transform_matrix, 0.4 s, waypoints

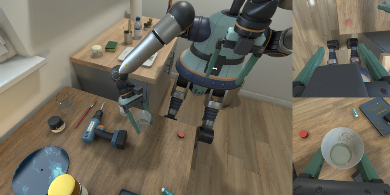R 526 -218 133, 34 60 -72, 85 -52 -3, 58. L 411 -8 368, 0 0 -100, 0 -100 0, 80. Camera 840 -119 650, -65 -21 -73, -34 94 4
right matrix: 0.397 0.854 0.336 0.526 0.608 -0.519 0.602 -0.218 0.688 -0.035 -0.725 0.133; gripper: 0.058
left matrix: 1.000 0.002 0.001 0.411 0.002 -1.000 -0.001 -0.008 0.001 0.001 -1.000 0.368; gripper: 0.080

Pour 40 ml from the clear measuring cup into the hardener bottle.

right matrix: 0.301 0.914 0.271 0.584 0.653 -0.405 0.640 -0.192 0.695 -0.016 -0.719 0.068; gripper: 0.056
left matrix: 1.000 0.002 0.000 0.411 0.002 -1.000 0.000 -0.008 0.000 0.000 -1.000 0.368
